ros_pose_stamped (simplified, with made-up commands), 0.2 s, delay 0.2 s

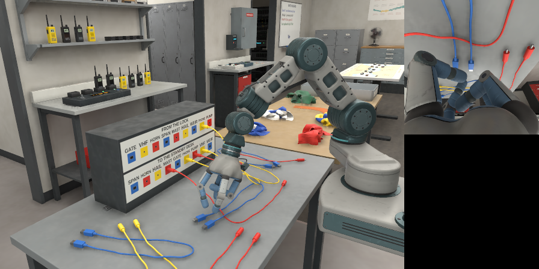R 442 244 64, 8 41 -91, -57 77 30, 34, tips 0 -25 127, -23 0 98, 0 29 157, -28 0 158. Base. Camera -8 963 571, 54 -78 -31, -83 -56 -2
pose: {position: {x: 0.4417, y: 0.2443, z: 0.0636}, orientation: {x: -0.282, y: 0.935, z: 0.191, w: 0.101}}
gripper: {position: 0.0344}
thumb: {thumb_x: 0.0000, thumb_y: -0.0246, thumb_z: 0.1270}
index: {index_x: -0.0234, index_y: 0.0000, index_z: 0.0985}
middle: {middle_x: 0.0000, middle_y: 0.0287, middle_z: 0.1572}
ring: {ring_x: -0.0284, ring_y: 0.0000, ring_z: 0.1575}
base: {forward: 0.0000, left: 0.0000, turn_left: 0.000}

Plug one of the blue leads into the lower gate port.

pose: {position: {x: 0.4428, y: 0.2455, z: 0.0453}, orientation: {x: -0.278, y: 0.936, z: 0.191, w: 0.102}}
gripper: {position: 0.0342}
index: {index_x: -0.0234, index_y: 0.0000, index_z: 0.0984}
middle: {middle_x: 0.0000, middle_y: 0.0289, middle_z: 0.1576}
ring: {ring_x: -0.0290, ring_y: 0.0000, ring_z: 0.1568}
base: {forward: 0.0002, left: 0.0000, turn_left: 0.000}
